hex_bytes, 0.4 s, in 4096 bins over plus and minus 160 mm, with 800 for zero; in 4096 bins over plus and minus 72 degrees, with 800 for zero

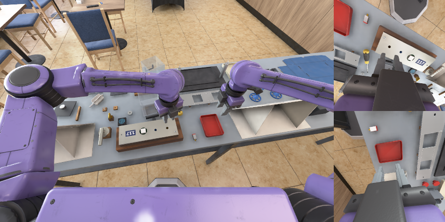R 252 499 330, 0 100 1, -18 -1 98, 34. L 7 491 280, 0 100 0, -90 0 -44, 24. Base. Head 0 57. Camera 682, 0 84 54, 100 0 0

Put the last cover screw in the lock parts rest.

800800800800800800A248AE759AED7FF804859BEE800800800800800
